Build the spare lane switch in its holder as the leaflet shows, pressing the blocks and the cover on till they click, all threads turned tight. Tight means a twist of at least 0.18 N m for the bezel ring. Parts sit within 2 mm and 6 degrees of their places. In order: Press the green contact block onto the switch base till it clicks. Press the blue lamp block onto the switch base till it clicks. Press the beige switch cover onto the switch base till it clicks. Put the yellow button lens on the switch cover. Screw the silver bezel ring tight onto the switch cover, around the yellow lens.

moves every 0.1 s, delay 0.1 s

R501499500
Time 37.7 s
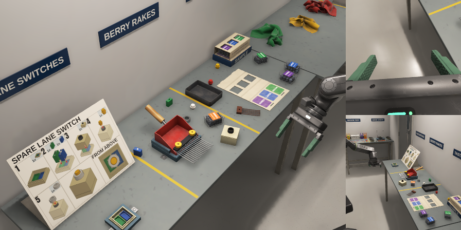C541 R598736479445573459445505583110e698635474

B502501499
B507504497
B515508493
B523512490
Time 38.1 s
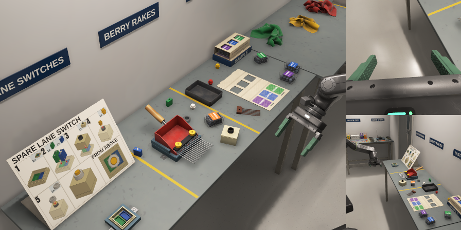C541 R596736480445573460445505584110e697635474

B531516487
B537519484
B543522482
B548525480
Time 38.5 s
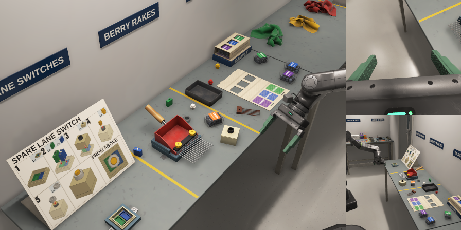C541 R581736485443573462449505586110e683635474

B552527477
B556528475
R500500500 B559529474
B561531474
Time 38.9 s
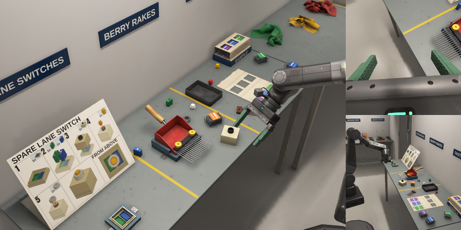C541 R556736494441573466455505589110e658635476

B561532473
B561531473
B561530474
B559530475
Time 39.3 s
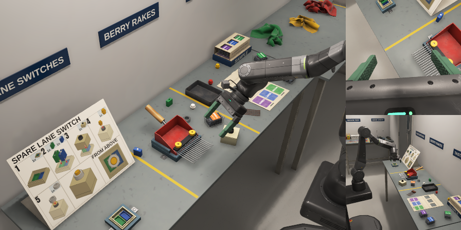C541 R529736506438573471463505593110e630635480

B556529476
B552527477
B547524479
B542521482
